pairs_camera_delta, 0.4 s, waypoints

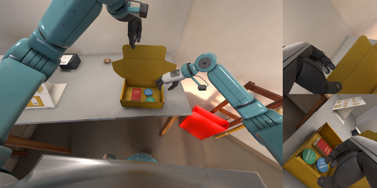R 128 -31 543, -5 45 89, -99 -11 0, 33, tips 15 23 124, 21 71 125, 4 70 125. L -25 -213 410, 2 52 85, -30 82 -49, 31, tips 15 -24 125, 21 -70 125, 4 -70 125. Base. Head 4 55. Camera 552, 0 -57 -82

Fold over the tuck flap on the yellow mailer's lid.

R: rotation rx=+0.3 ry=+0.0 rz=+0.3 grip=+2 thumb thumb_x=+1 thumb_y=+0 thumb_z=+0 index index_x=+0 index_y=+0 index_z=+0 middle middle_x=+0 middle_y=+0 middle_z=+0 | L: position x=+14 y=-31 z=+26 rotation rx=+0.5 ry=-7.5 rz=-10.7 grip=-1 thumb thumb_x=+0 thumb_y=+0 thumb_z=+0 index index_x=+0 index_y=+1 index_z=+0 middle middle_x=+0 middle_y=+0 middle_z=+0 | base forward=+0 left=+0 turn_left=+0.0
